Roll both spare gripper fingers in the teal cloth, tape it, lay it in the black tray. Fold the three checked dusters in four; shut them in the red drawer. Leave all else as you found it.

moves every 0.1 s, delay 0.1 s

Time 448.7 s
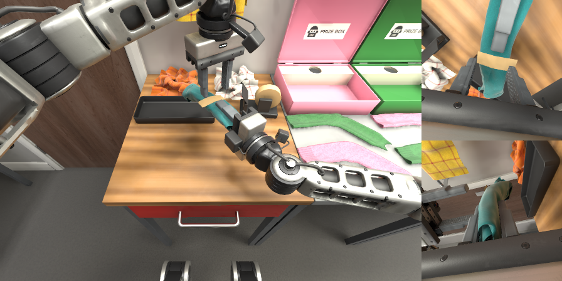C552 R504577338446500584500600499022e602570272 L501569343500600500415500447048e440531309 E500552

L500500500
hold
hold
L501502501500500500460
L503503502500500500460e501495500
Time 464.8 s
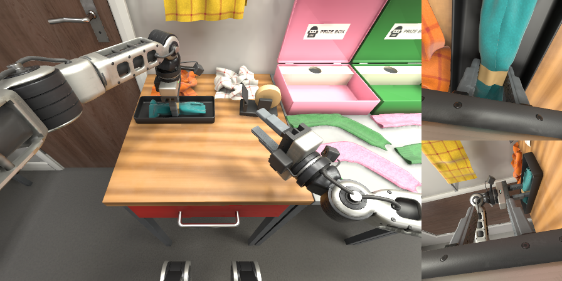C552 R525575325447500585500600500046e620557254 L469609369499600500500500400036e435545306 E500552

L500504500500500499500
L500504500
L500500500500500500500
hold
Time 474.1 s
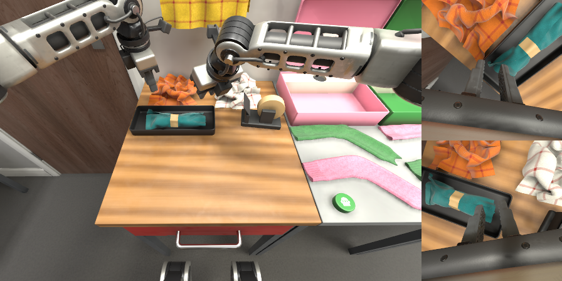C552 R495584360474586544586500550023e575533306 L455584368500599514553512416023e413536302 E500552

R492509509499504499500 L492506502500482498500
R492509509499504499500 L492505502500481498500
R492509509498503499500 L492506503500481498500
R493509509498503500500 L492507503500482497500
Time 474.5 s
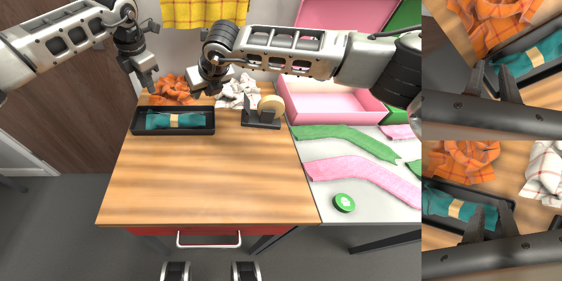C552 R491588364478587543589500546023e568534307 L451587369500599514574509434023e412538301 E500552

R493509509499503500500 L493508502500483497500
R494509509 L494508502500483498500
R495510509 L495509503500483498500
R496510509 L495511503500483498500
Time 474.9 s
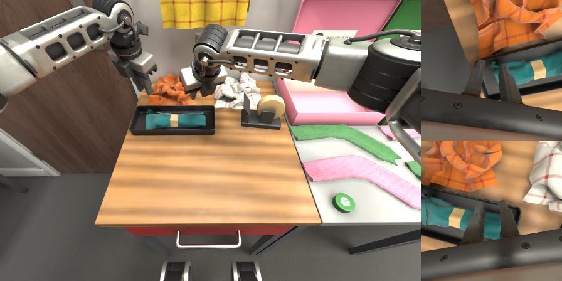C552 R488592368480588542591500542023e561536308 L448590370500599514590506456023e411539301 E500552

R495510509 L495512503500483498500
R495509509 L495512503500483497500
R495509509 L496511503500483497500
R495509509 L495511503500483498500
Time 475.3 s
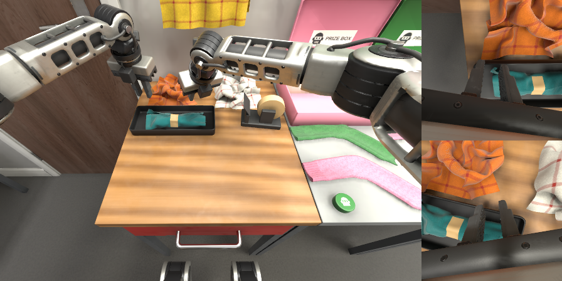C552 R486597372480588542591500542023e556539308 L446595372500599514598502481023e412542300 E500552

R496508507 L496510502500486498500
R498504504 L497506501500492499500
hold
hold
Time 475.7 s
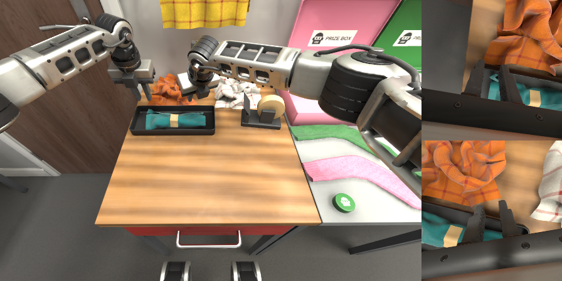C552 R485600375480588542591500542023e552540308 L444599373500599514600500501023e413544300 E500552

R498503503499498499500 L501503501500500500500
R496507507498497498500 L502507502499499500500
R494508509497496499500 L502510503499498500500
R495508508497496499500 L502510503499498500500
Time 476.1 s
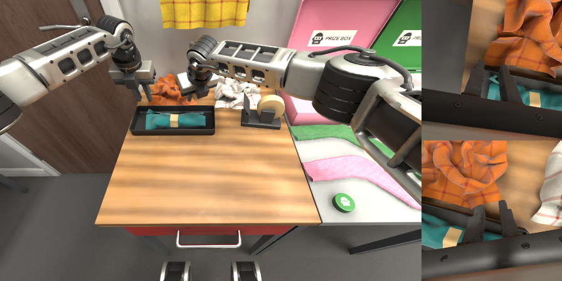C552 R484601376480589541590500545023e549541307 L445600373500599513600500502023e414544301 E500552

R495507508498496498500 L502509502498498500500
R495507507498496498500 L502509501498498500500
R497507505 L501509501
R498508504 L500508501
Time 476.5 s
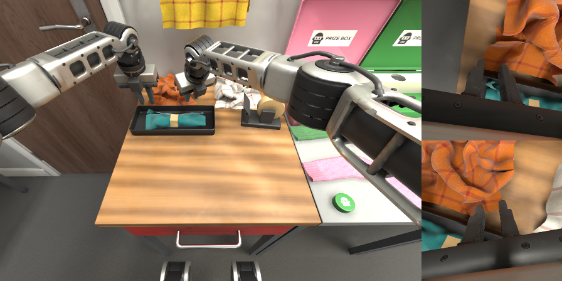C552 R482604380480591536587500550023e539542306 L446604374500599511600500505023e417545302 E500552

R499508503 L501508501
R499508502 L500508500
R499507503 L500508500
R498507503 L500508500
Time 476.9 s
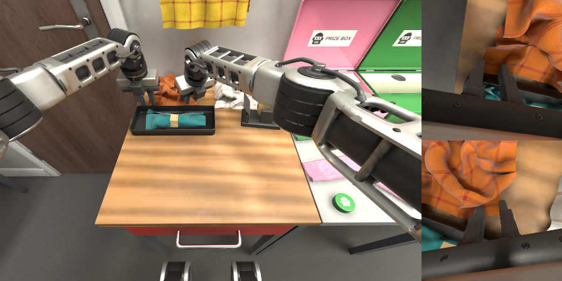C552 R481608381480591535586500550023e533544304 L446608374500599511600500505023e419547302 E500552

L500505500
hold
hold
R500500500 L500500500
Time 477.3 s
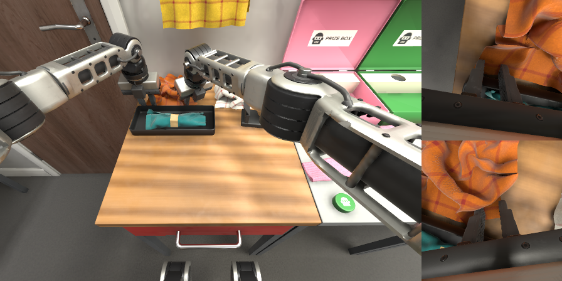C552 R481610382480591535586500550023e529544302 L446610374500599511600500505023e419548302 E500552

R500501500 L500501500
R500502501 L500502500
R499502501 L500503501
R499503500
L500503500
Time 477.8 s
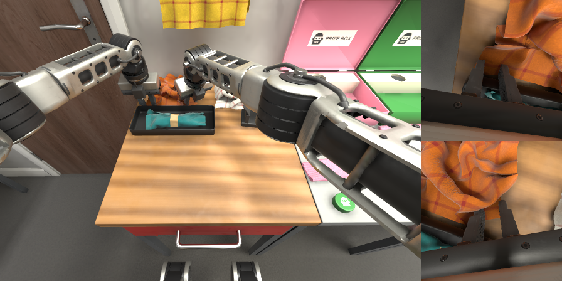C552 R481610382480591536586499550023e527544302 L446611374500599511600500505023e419548302 E500552

hold
hold
R500503500499500500490 L500503500500500500490
R500503500499500500490 L500503500500500500490
R500503500500500500493 L500504500500500500490
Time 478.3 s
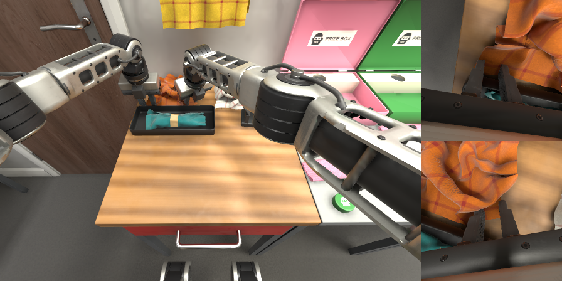C552 R480610382480591535586500550014e525544301 L445611375500599511600500505023e419548302 E500552

R500503500500500500493 L500504500500500500493
L500504500500500500493
R501503500500500500495
L499503500499500500495
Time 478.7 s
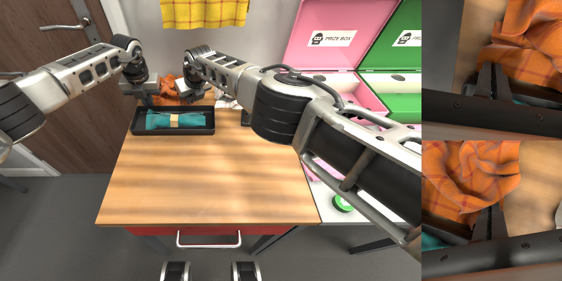C552 R480610382479591535586500550003e525544301 L446611375500599511600500505004e419548302 E500552

hold
R501504500499500499500 L499504500
hold
hold
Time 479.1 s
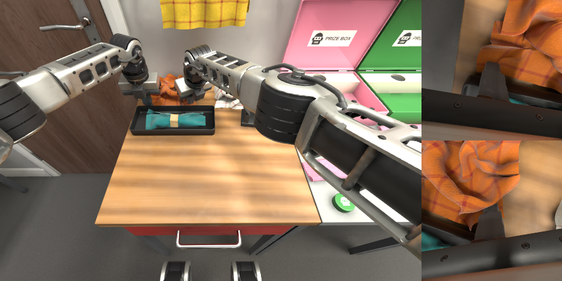C552 R480610382479591536586500551000e525544301 L446611375500599511600500505000e419548302 E500552

R501503500
L499503500
R501504500
hold
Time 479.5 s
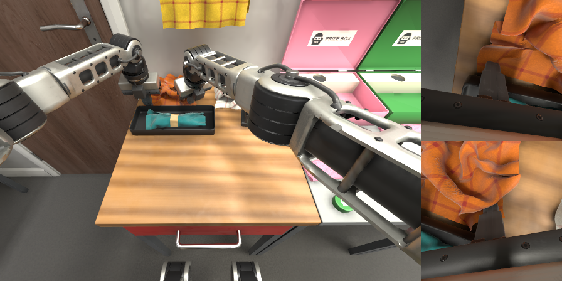C552 R480610382479591535586500551000e524544300 L446611375500599511600500505000e420548302 E500552

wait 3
L500504500
hold
hold
L499503500
hold
hold
R501500500e510501504 L500500500499502500500
R502497499 L500497500498504500500
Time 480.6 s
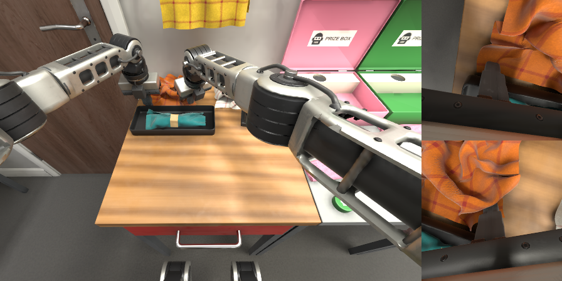C552 R480610382479591535586500551000e523544300 L446611375500599511600500505000e420548302 E500552

L500496500
R501498499
L500500500500501500500
L500501500
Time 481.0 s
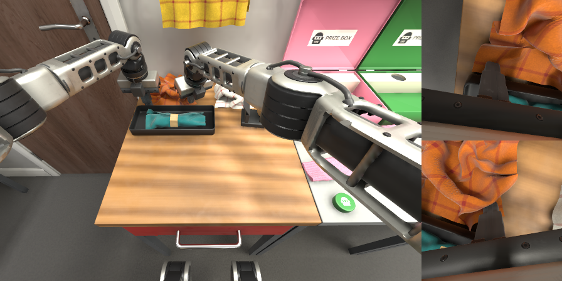C552 R481609382480591535586500551000e529544303 L446609374500600509600500501000e420547302 E500552

hold
R500500500500500500538 L500500500500500500538
R498500499 L500500500
R497499498 L501499500
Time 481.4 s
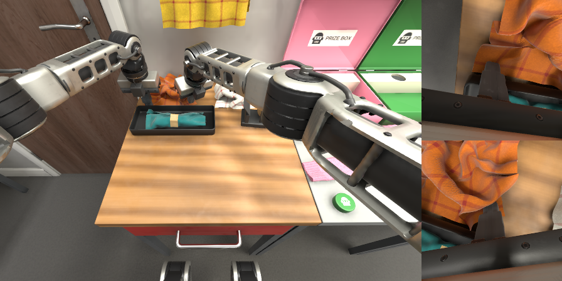C552 R481609382480591535586500551006e529544303 L446609374500600509600500500002e420547302 E500552

R496498498 L502499500
R497498498 L502499500
R496499497500501501500 L502499499
R497499498 L502498499499500501500
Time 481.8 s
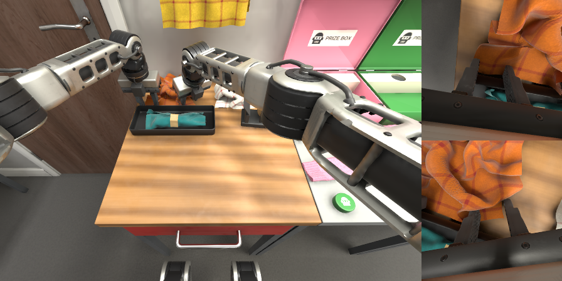C552 R479608381480591535586500550038e531544303 L446609374500600509600500500038e420547302 E500552

hold
L500500500500500500500
hold
hold
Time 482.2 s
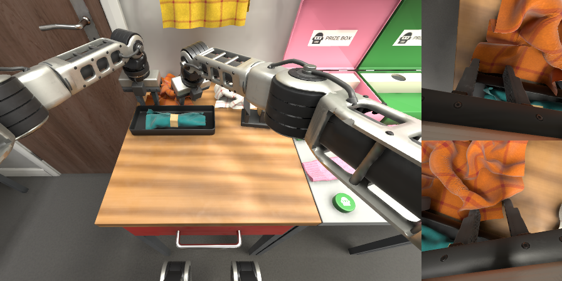C552 R479608380479591535587500550038e531544303 L447609374499600508600501500038e421547303 E500552

hold
R500501500 L501502500
R499503501500499499500 L500503501
R499504501 L500504501
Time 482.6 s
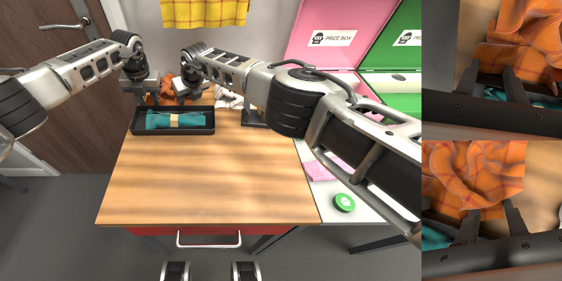C552 R479608380479591535587500550038e530544303 L447609374500600509600500501038e421547303 E500552

R499504501 L500504500
hold
hold
R500500500500500500500
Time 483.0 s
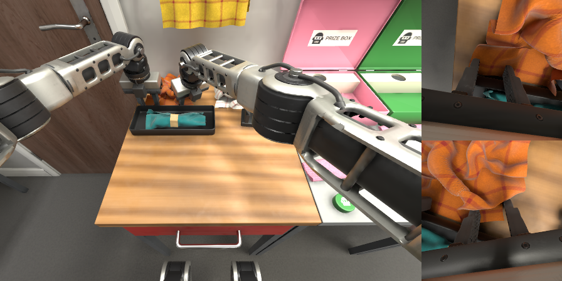C552 R478609381480591535586500551038e526544301 L447610374500600509600500501038e421547303 E500552

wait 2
R500499500
R500498500
R501497500
R500497499
hold
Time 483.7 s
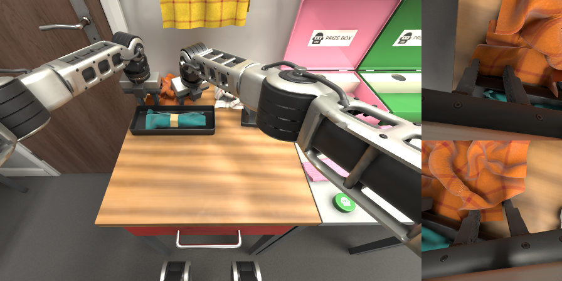C552 R478608381480591535586500551038e527544302 L447610374500600509600500501038e421547303 E500552

hold
hold
R499500499500500501490
R498500498
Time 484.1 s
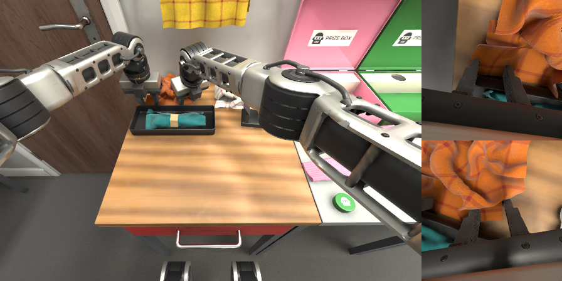C552 R478608380480591535586500551038e528544302 L447610374500600509600500501038e421547303 E500552

R498500497500501500497
R498500497
R499500499500500500500
hold
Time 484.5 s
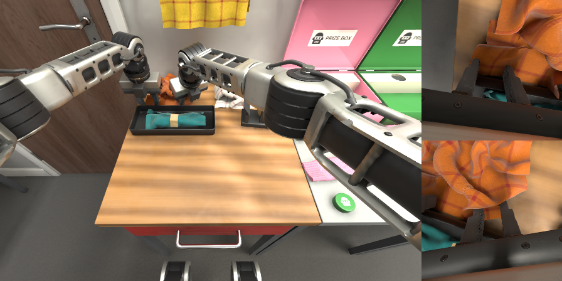C552 R477608379480591535587500550026e530544303 L447610374500600509600500501038e421547303 E500552

R499501499
R499503499
R500503500
R500503500
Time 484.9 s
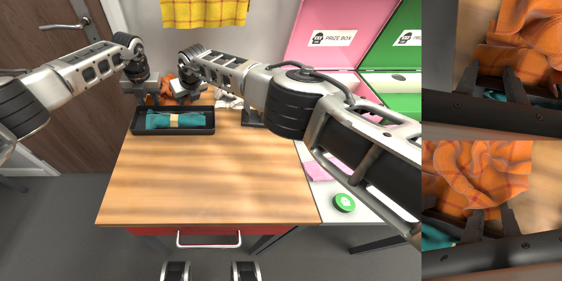C552 R477609379479591535587500550026e530544303 L447610374500600509600500501038e421547303 E500552

hold
hold
hold
R500501501 L500501500
R500502501 L500502500
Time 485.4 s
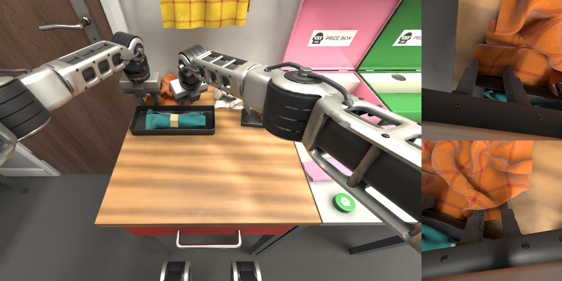C552 R477609379479591535587500550026e529544302 L447610374500600509600500501038e421547303 E500552

L500503500
R499502500
L500503500
R499503500
